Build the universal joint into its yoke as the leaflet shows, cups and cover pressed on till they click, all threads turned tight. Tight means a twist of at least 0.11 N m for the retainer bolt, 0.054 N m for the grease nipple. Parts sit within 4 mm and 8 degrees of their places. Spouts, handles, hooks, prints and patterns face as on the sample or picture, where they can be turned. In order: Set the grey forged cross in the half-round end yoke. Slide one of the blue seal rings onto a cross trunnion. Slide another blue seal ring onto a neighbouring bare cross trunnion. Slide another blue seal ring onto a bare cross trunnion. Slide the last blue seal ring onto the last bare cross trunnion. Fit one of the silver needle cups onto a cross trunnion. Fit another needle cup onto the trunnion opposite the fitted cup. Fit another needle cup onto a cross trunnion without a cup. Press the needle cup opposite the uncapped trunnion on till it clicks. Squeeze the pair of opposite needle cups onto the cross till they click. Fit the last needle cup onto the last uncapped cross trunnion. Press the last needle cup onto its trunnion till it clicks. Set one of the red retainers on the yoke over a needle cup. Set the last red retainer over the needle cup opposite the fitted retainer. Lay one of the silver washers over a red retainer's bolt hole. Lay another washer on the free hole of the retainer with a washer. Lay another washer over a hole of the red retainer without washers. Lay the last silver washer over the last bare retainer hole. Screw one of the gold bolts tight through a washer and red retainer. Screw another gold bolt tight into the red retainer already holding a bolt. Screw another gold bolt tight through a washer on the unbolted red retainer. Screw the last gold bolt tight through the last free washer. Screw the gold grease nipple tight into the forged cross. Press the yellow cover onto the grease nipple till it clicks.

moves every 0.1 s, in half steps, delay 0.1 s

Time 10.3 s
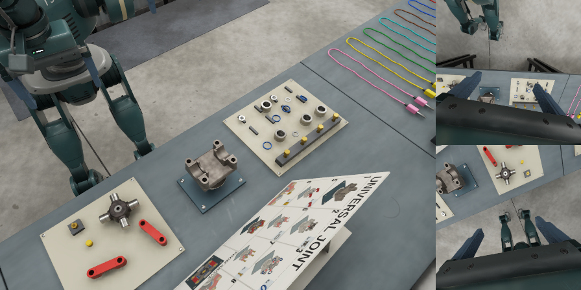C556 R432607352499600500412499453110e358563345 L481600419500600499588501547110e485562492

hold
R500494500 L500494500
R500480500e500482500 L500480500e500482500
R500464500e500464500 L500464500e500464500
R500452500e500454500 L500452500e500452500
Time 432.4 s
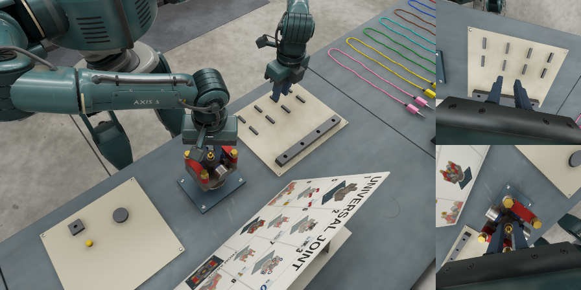C556 R501650343499600500402499483020e430577326 L551656396501600500579500561024e557601471

R500500500500382500500
R500500500500384500500e496514494
R500500500500384500500
R500500500500382502500e500510498
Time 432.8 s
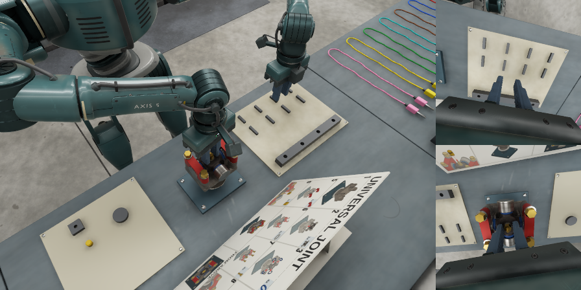C556 R501650343499600500447500415020e429580325 L551656396501600500579500561024e557601471

R500502500500382502500
R500500500500382500500
R500500500500384500500e496510496
R500500498500384500500
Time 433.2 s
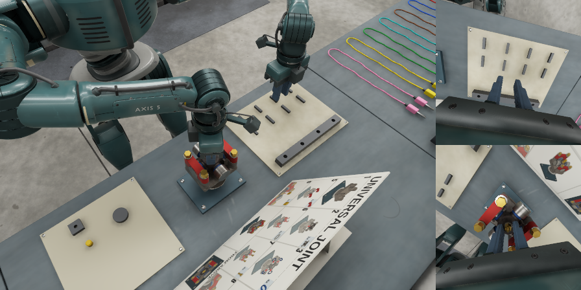C556 R501650342499600500527500404020e429583324 L551656396500600500579500561024e557601471

R500500500500382502500
R500500500500382500500e500510498
R500500500500382500500
R500500500498382500500
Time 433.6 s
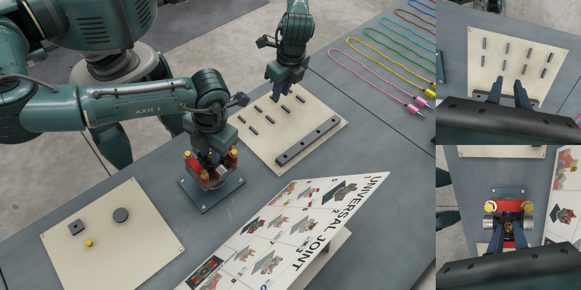C556 R501650343499600500590501456020e429585323 L551656396500600500579500561024e557601471

R500500500500382500500e500508498
R500500500500392500500
R500500498500430500500
R500502500500472500490
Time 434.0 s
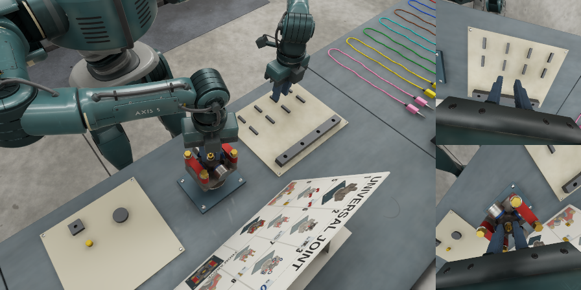C556 R501650343500600500597500526020e428587323 L551656396501600500579500561024e557601471

hold
hold
R498500500
R498500500500508500500
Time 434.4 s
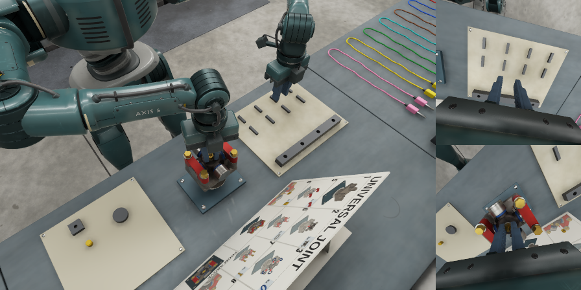C556 R501650343500600500596500528012e429587323 L551656396500600500579500561024e557601471

R498500500500546500497
R498500500500588500500e500488502
R498500500500612500500
R500500500500616500500
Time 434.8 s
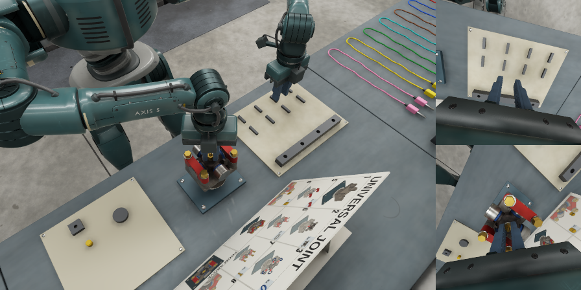C556 R501650343500600500597500477012e428586323 L551656396500600500579500561024e557601471

R500500500500618500500e504488504
R500500500500618500500
R500500500500618500500e504486504
R500500500500616500500
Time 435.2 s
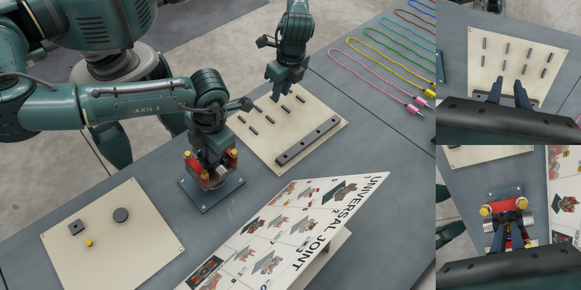C556 R501650343500600500548500412012e429584324 L551656396501600500579500561024e557601471

R500500500500616500500e502486504
R502500500500618500500
R502500500500618500500e504484506
R502500498500616500500
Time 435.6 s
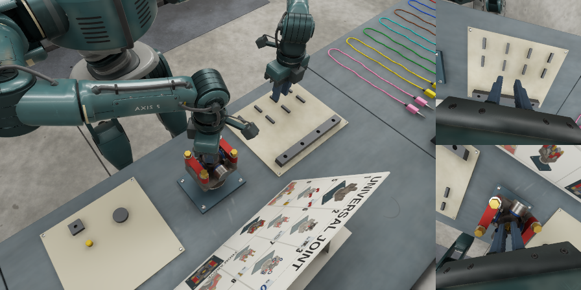C556 R501650343499600500467500406012e429581324 L550656396501600500579500561024e557601471

R502500498500616500500
R500500498498618498500e502480506
R500500498498618498500
R500500498500616500500
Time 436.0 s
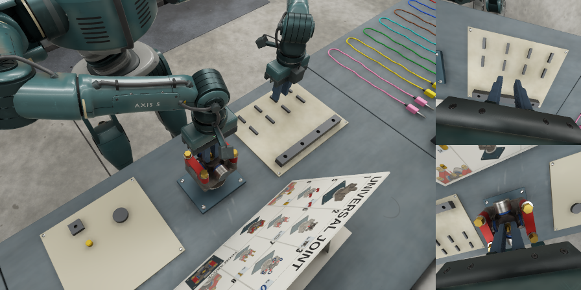C556 R501650343500600500408500461012e430578326 L551656396501600500579500561024e557601471

R500500498500616500500e503482508
R500500498498612500500
R500500498498582500500
R500500498500550500500
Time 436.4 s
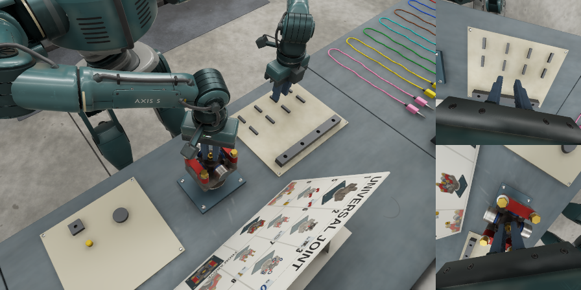C556 R501650343499600500406499533012e430575327 L551656396500600500579500561024e557601471

R498500498500532500500
R498500498500526500500
R498500498500516500500
hold
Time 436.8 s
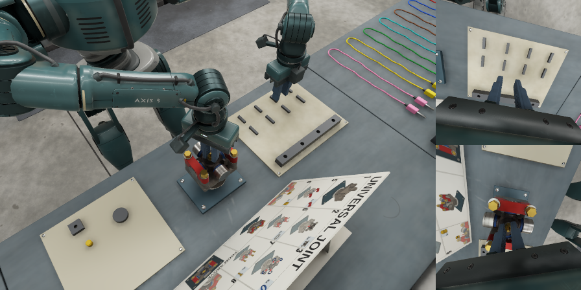C556 R501650343500600501414499550012e430574327 L551656396500600500579500561024e557601471

hold
R498500498498500500510
hold
hold
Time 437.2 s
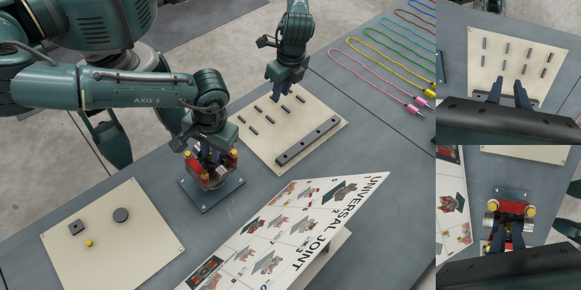C556 R501650342500600500414500551022e430574327 L551656396501600500579500561024e557601471

hold
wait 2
R500494500
R500486500
R500476500e498484504
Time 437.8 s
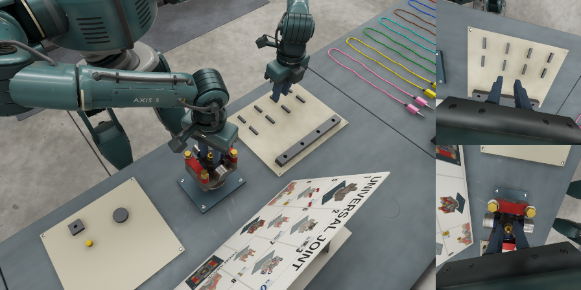C556 R501650342500600500414500551022e430574327 L551656396500600500579500561024e557601471

R496468500e494478504
R477460487e472474494
R452458473e445474481
R427476457e422482469
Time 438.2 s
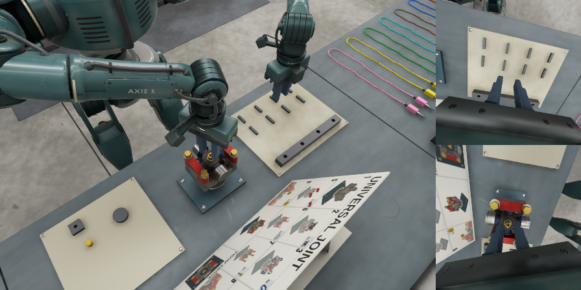C556 R498643341500600499414500551022e424569326 L551656396500600500579500561024e557601471

R411502448e412494464
R405528446e408508464
R407538446e412514470
R409546448e415520475
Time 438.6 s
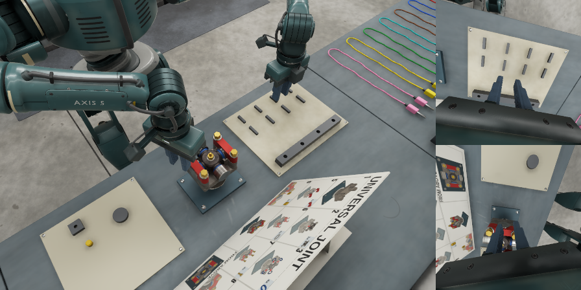C556 R480644330500600500414500551022e405569319 L551656396500600500579500561024e557601471

R411548450500498500500e419522481
R413552450
R413554450
R413556450
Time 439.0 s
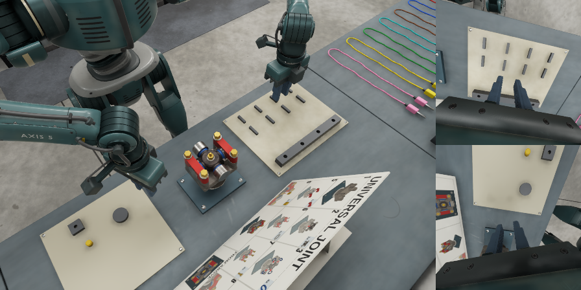C556 R461654320500600500413500550022e388575315 L551656396500600500579500561024e557601471

R415558451500498502500e422548495
R415556451
R415556453e426552505
R419550455e425548511
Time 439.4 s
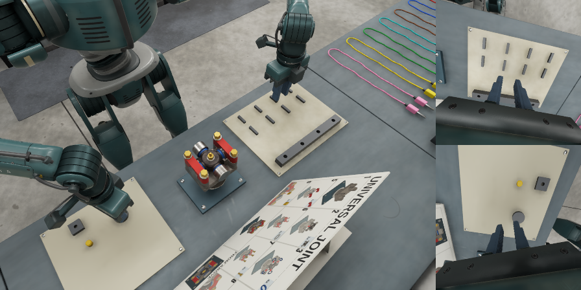C556 R444666309500600500413500549022e372584315 L551656396500600500579500561024e557601471

R426544459e437536514
R446530469
R465518480
R485506491
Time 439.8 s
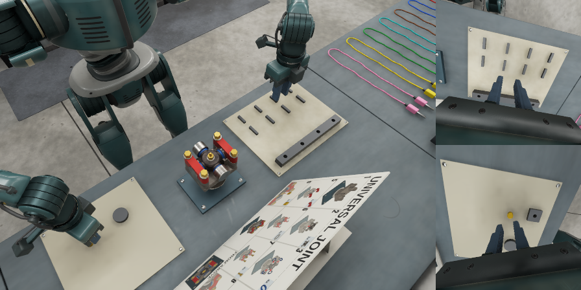C556 R430674302500600500413500549022e362590317 L551656396500600500579500561024e557601471

hold
hold
hold
hold
hold
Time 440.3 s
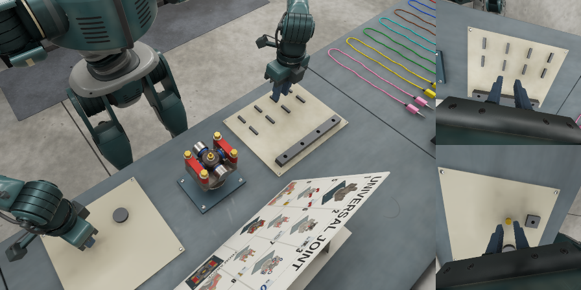C556 R429674301500600500413500549022e362590317 L551656396501600500579500561024e557601471

hold
R500508498
R498518498
R498526500
R498526500
R500522500e502516498
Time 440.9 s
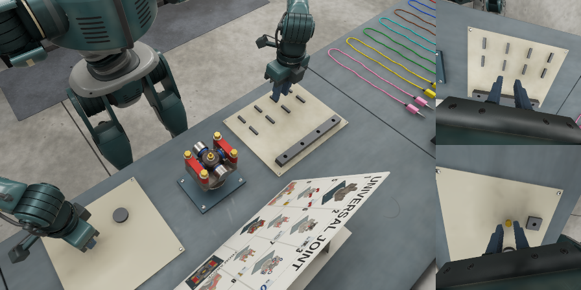C556 R429678301500600500413500549022e363592317 L551656396501600500579500561024e557601471

R500518500e502518498
R500512500e498514500
Re500504500
hold
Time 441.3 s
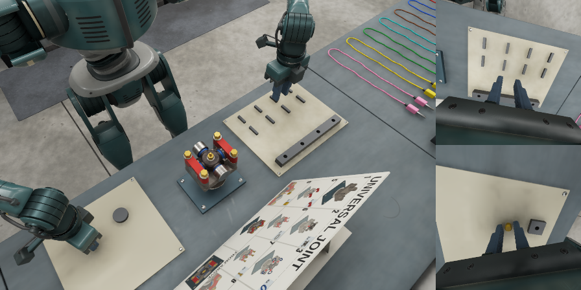C556 R429681301500600500413500549022e363594317 L551656396501600500579500561024e557601471

R500498500
hold
R498500500500500500487
R500500500
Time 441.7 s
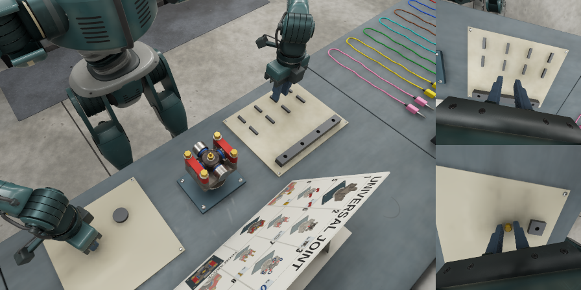C556 R429681301500600500413500549019e362594317 L551656396500600500579500561024e557601471

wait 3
R500500500500500500496
hold
hold
R500486500
R500470500
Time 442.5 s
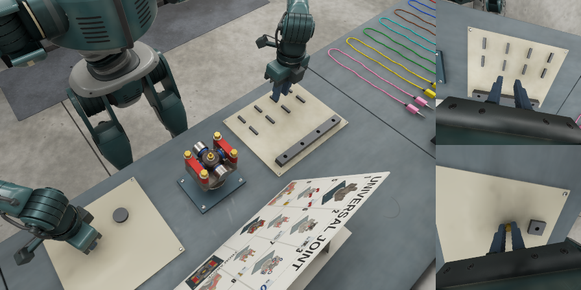C556 R429680301500600500413500549013e362594317 L551656396500600500579500561024e557601471

R500450500
R506436502
R531432516500494500500
R560438534500490500500e543474487
